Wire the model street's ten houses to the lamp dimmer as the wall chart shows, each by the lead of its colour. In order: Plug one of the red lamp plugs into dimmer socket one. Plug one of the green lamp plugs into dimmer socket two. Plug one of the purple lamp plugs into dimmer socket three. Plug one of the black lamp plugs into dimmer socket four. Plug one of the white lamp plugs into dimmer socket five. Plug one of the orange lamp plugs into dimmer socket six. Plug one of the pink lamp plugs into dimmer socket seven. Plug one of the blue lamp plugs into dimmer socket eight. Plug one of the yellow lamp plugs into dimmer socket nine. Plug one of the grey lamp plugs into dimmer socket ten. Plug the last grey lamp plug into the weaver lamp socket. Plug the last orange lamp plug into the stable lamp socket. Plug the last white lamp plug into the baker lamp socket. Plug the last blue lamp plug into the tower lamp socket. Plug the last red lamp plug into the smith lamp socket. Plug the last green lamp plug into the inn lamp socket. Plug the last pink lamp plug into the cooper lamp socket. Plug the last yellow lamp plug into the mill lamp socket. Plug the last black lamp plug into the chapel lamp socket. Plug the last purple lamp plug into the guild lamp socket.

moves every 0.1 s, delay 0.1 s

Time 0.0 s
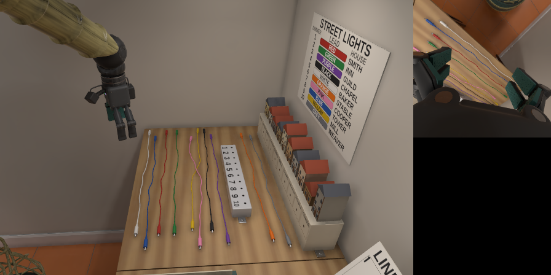C534 R440619438500600499453501588112e406496342

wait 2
R499499499
R499498497
R499498495500500501500e503502491
R498498493500501501500e506504487
R498497490499501501500e506505485
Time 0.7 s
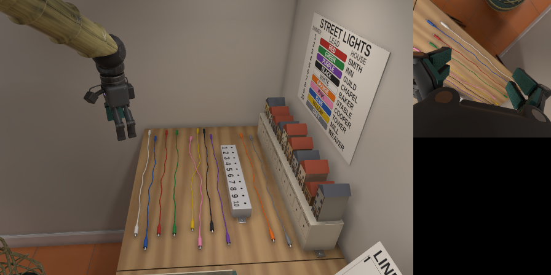C534 R440618436500600500453500588112e407497338

R497496488499501502500e505505482
R496495487e506506479
R497495485500501502500e506507477
R497494483499501502500e507508474
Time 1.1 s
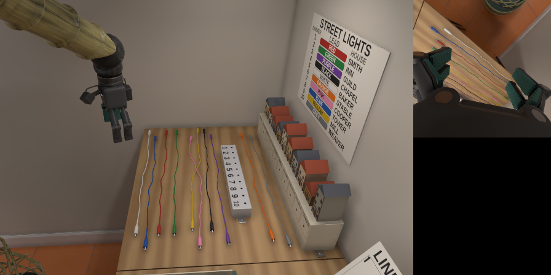C534 R438616431498600499454500589112e409499329

R496494481499501502500e508510472
R495494479499502502500e508511469
R496494478499502502500e507513468
R496493477499501502500e507515467
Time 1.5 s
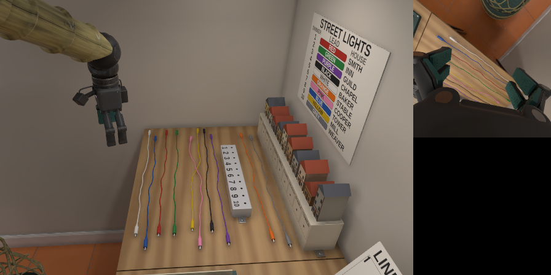C534 R437614422495600498456499590112e412504316

R496493476499502502500e507517465
R496494475e507519464
R495494474499502501500e506520464
R496494474499502501500e505521464
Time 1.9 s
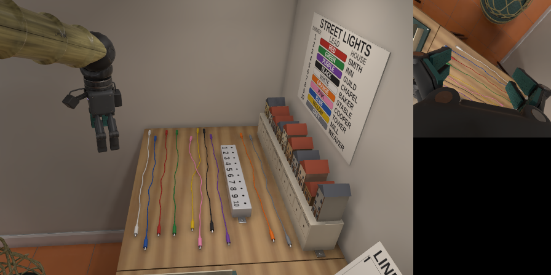C534 R435611412493600498458499591112e415512300

R496495474500502501500e504523464
R496495473500502500500e503525464
R497495473499502500500e502526465
R497496473499502500500e502527466
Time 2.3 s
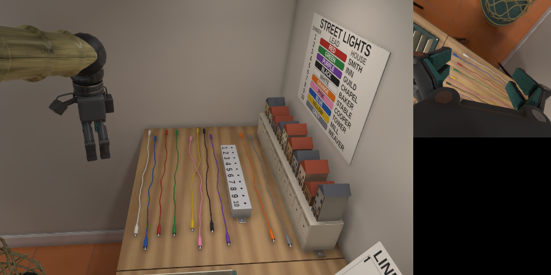C534 R433608400492600498461498592112e416523283

R497497474499503500500e501528467
R497498474500503499500e500528469
R497498475500502499500e499528470
R497499476499503499500e499528473
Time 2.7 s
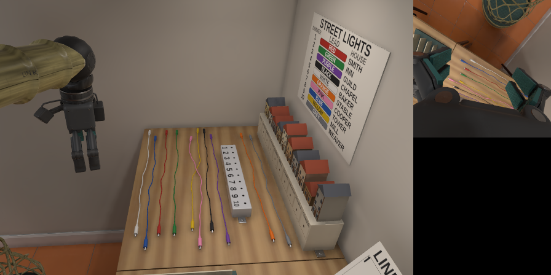C534 R432607388493600499465499594112e415536269

R498500477499503499500e498528475
R498500478500503498500e496527476
R497500479500503498500e496526478
R498500481500503498500e497526480
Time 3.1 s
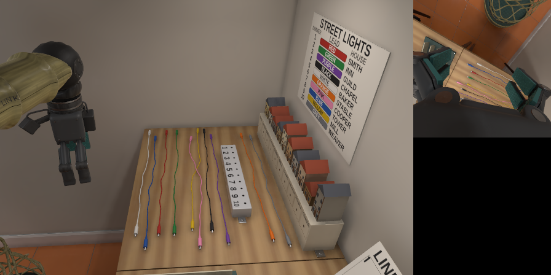C534 R431607378496600500470499595112e414549258

R498500482499503499500e497523483
R498501484499503499500e497521485
R499501486500502499500e496519487
R499501488500502499500e496517488
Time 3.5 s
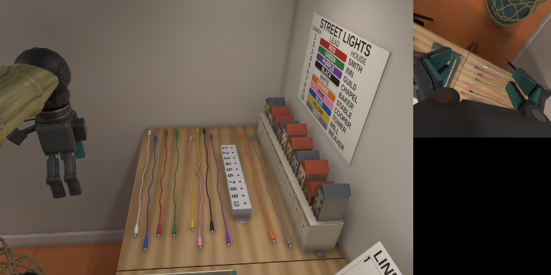C534 R430607370498600500474500596112e412559250

R498501489500502499500e497516490
R498501491499502499500
R499501494500501499500
R499500496500501499500
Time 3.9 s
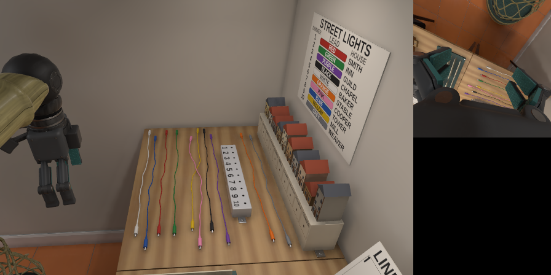C534 R429608365499600500476500597112e411564247

R499500497
hold
hold
hold
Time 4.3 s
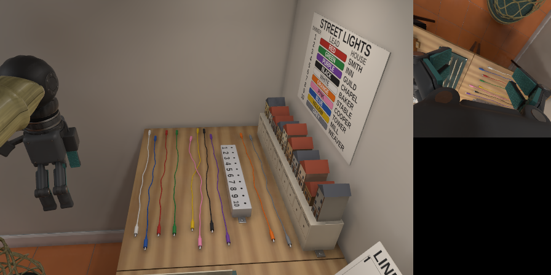C534 R429608364500600500477500597112e410565246

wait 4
B500500501
B500500508
B500500521
R500500503 B500500533
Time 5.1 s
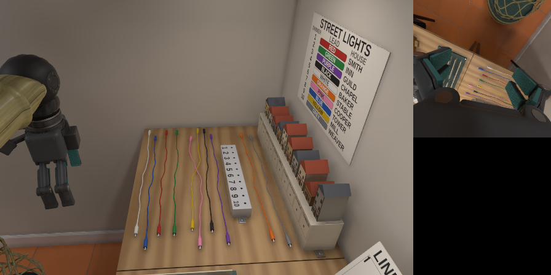C534 R430608368500600500474500597112e414565250

B500500544
B500500555
B500500564
B500500570
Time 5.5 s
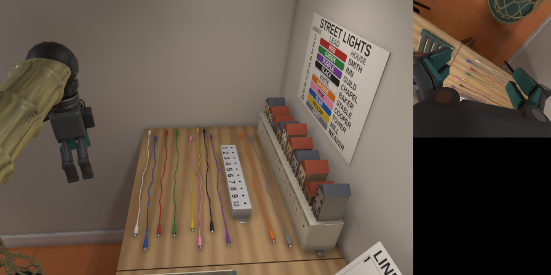C534 R430608391500600500459500591112e434565271

R499499502 B500500574
B500500576
B500500576
B500500573
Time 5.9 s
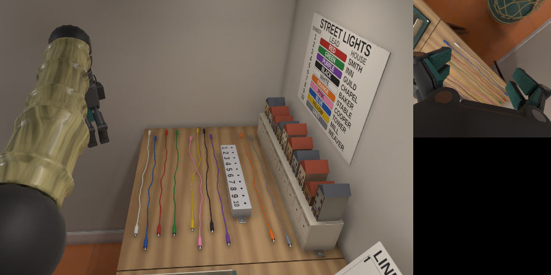C534 R425608423500600500440500580112e456564307

R500500500 B500500568
B500500562
B500500553
B500500542
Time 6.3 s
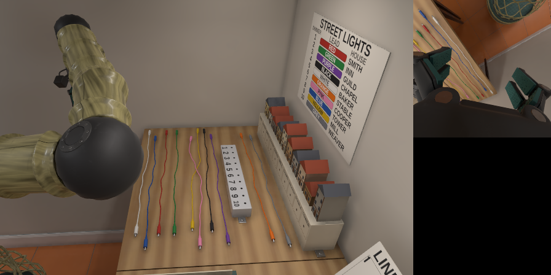C534 R415608447500600500426500567112e467564339

B500500530
R500500498 B500500518
B502500506
B511500500
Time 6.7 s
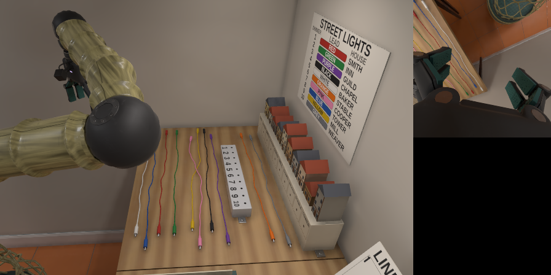C534 R411608455500600500422500562112e470565350

R500500500 B523500499
R501501503 B536500499
B547500500
B554500500
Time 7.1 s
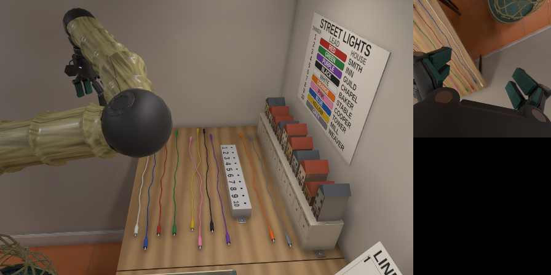C534 R417608468500600500422500562112e476565363

B559500500
B561500500
B559500500
B553500500
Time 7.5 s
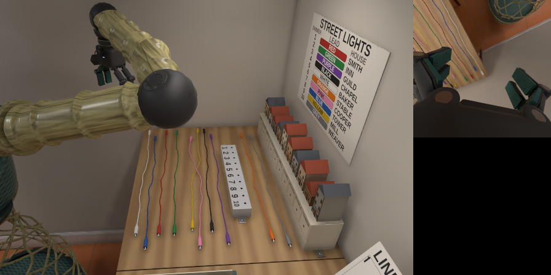C534 R428608492500600500422500562112e486565387

B545500500
B534500500
B520500500
B507500499
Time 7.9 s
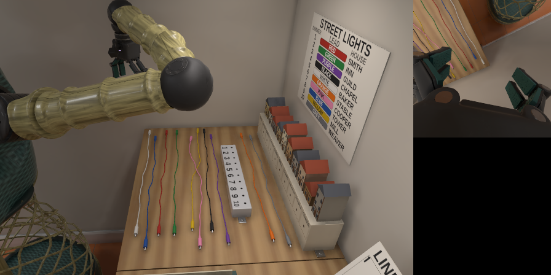C534 R434608506500600500422500562112e492565400

B501500492
B500500482
B499500471
B499500460
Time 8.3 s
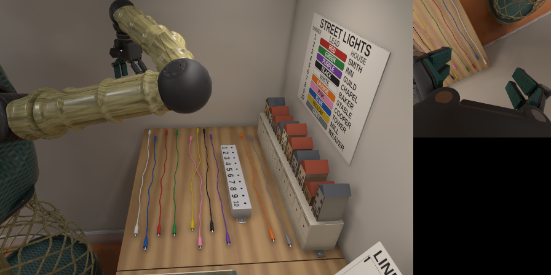C534 R437608499500600500425500566112e490565391

R499499498 B499500450
R499499498 B500500442
B500500435
B500500429
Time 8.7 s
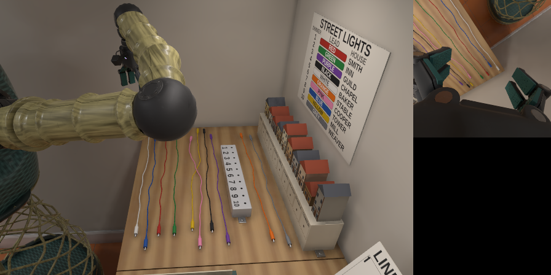C534 R446608477500600500438500578112e480565361

B500500425
R499499500 B500500422
B500500421
B500500422
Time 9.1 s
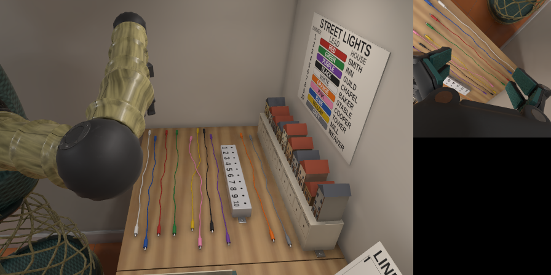C534 R452608444500600500457500590112e458566325

B500500424
B500500427
B500500432
B500500439
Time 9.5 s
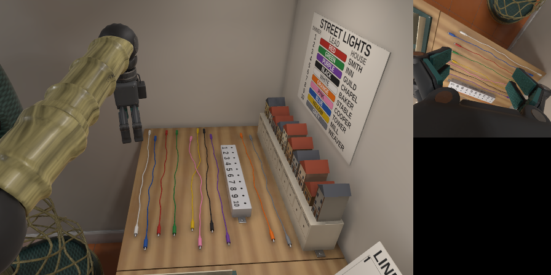C534 R451608413500600500478500598112e431566295

B500500447
B500500456
R500500502 B500500466
B500500476
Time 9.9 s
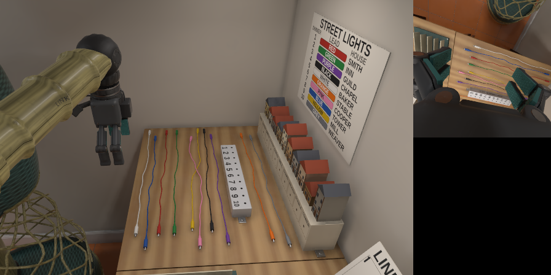C534 R447608395500600500492500600112e411565281

B500500487
R500500502
hold
hold
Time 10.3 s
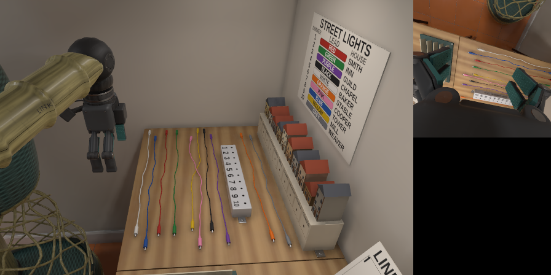C534 R446608392500600500494500600112e407565279

hold
hold
hold
R500501502
R499502504500501501500
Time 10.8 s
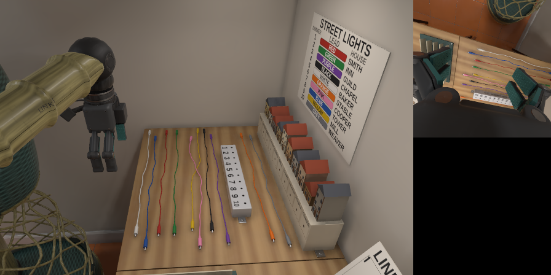C534 R446608392500600500494500600112e408565279

R499503506500502502500
R499505508500502502500e502490504
R499506510500503502500e503486507
R498507511500504503500e504485508
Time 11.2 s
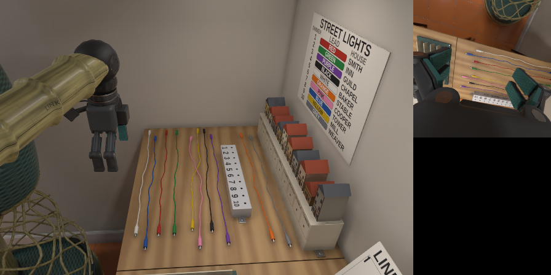C534 R446610395497600500498500600112e409560281

R498510513500505504500e505484510
R498511514500506504500e505481512
R498512515500506505500e506479513
R498513516500507505500e506477515
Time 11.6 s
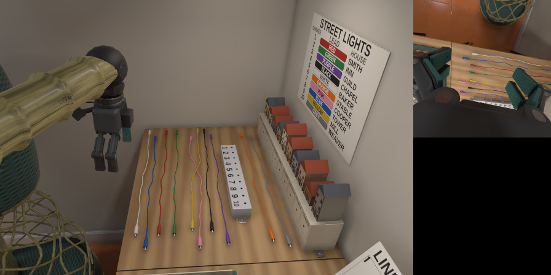C534 R445615401490600500506500600112e412552287

R498516516500509505500e505475517
R498517515500510505500e505474519
R498517515500511505500e505473521
R499518514499513504500e505472523
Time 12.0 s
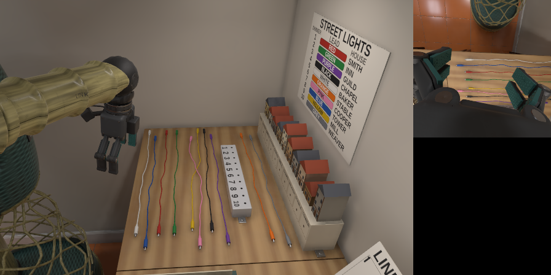C534 R444623408483598502521502598112e414540296

R499519513498514504500e504472525
R500520511498515504500e504472527
R501520509498515504500e503472528
R503520507498516503500e502471529
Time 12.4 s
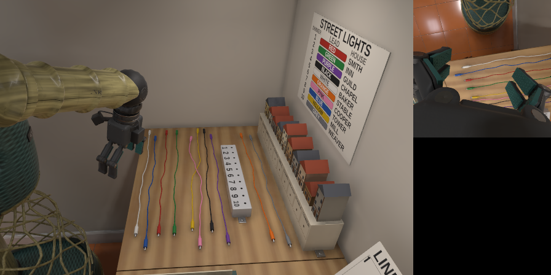C534 R445632412477597503542507591112e417527308

R505520505497517502500e501472531
R506519503497518501500e500473532
R508518501497518500500e499474532
R510517499496518499500e499475533
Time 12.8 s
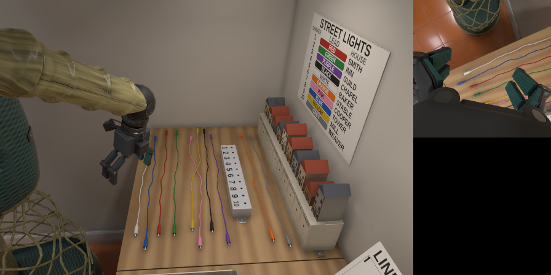C534 R447641413476597505564513576112e418515322

R511517497496518498500e498476534
R512515495496518498500e497477533
R513513492496518497500e496479533
R514512491497517496500e495480532
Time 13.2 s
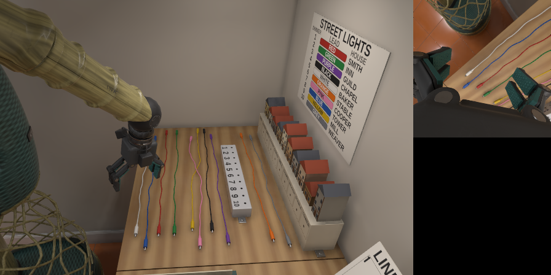C534 R453647411479598505583515554112e417506337

R514510490497516495500e495481532
R515508489496516495500e495483531
R515506488496515495500e495486530
R515505488497513495500e495487528
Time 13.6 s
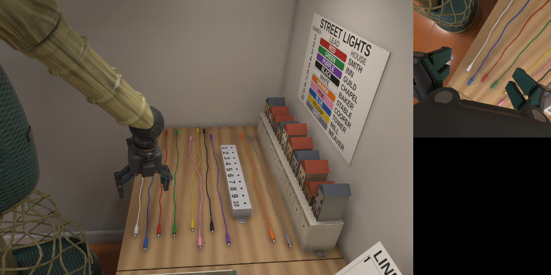C534 R459651406487599504594511532112e415499350

R514503489497512494500e495488526
R513502489497511495500e495490523
R511501490498509495500e495492521
R510500491498507496500e496493518
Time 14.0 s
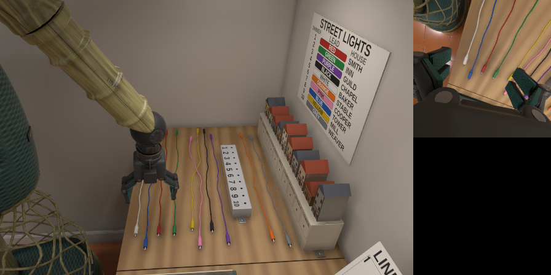C534 R465652401495600502599505516112e414495359

R508500493498506496500
R507500495499505497500
R504499496499503498500
R502499497499502499500
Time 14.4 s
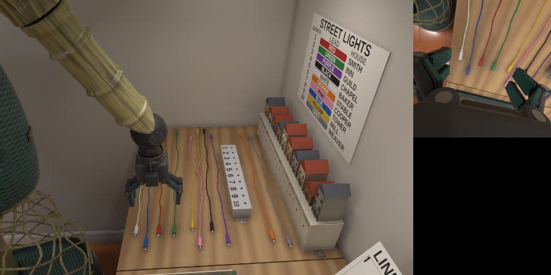C534 R468652398499600500600501508112e413493364

hold
hold
R501504500500500499460
R501511500500500499460
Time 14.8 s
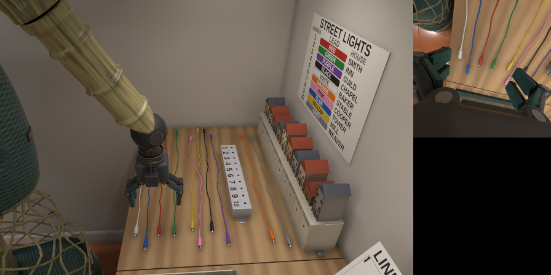C534 R468653398500600500600500507112e413493365

R500526500500500500460
R500540500500500500464
R501537500
R500525500
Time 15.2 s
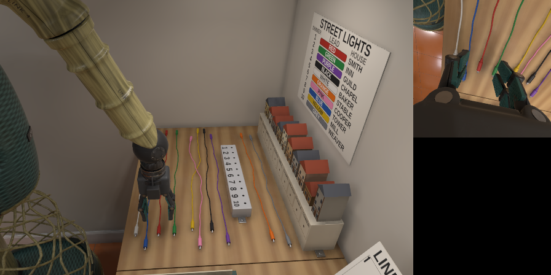C534 R469667398500600500600500508061e425500373

R499511500
hold
hold
R500500501
hold
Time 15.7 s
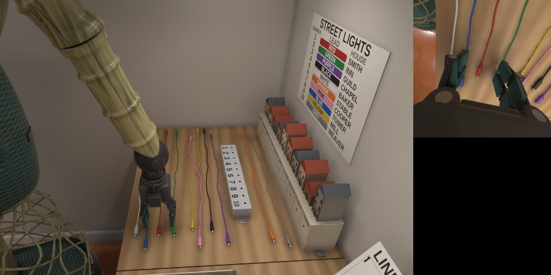C534 R469670397500600500600500508061e427501375

R499501500500500500460
R498503500500500500460e502503495
R498504500500500500460e504504496
R499505500501499500473e504503500
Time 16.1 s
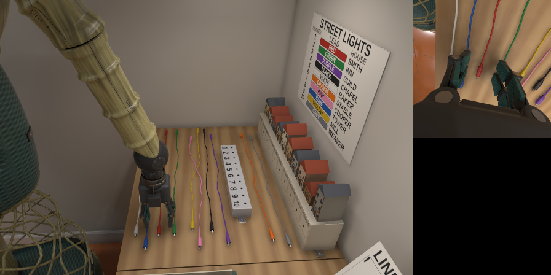C534 R468671398500600500600500508032e428502374

R500505500e505503502
R500506500500500500500e505504503
R500506500e505504503
R500506500
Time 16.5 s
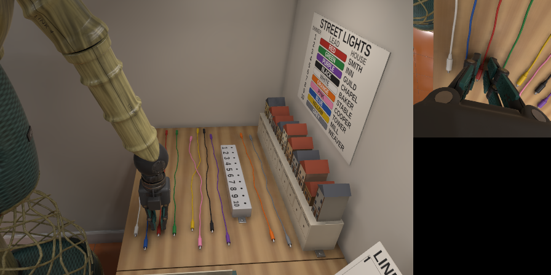C534 R468673397500600501600500508018e430504375

R500505501
R499505501
R500505500
R500500500
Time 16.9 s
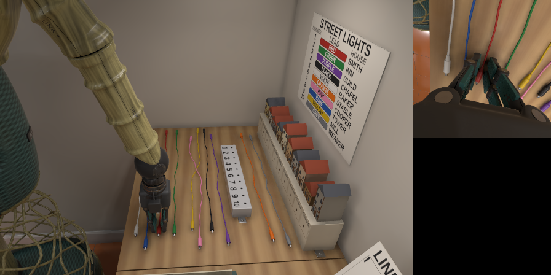C534 R468675398500600500600500508018e432505376

hold
hold
hold
hold
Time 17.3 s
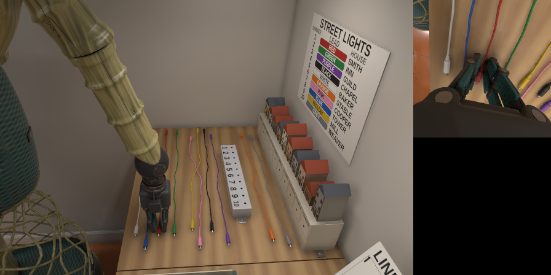C534 R468675398500600500600500508018e432505376

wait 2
R499499500500500500491
R499499500500500500491
R500500500500500500486
hold
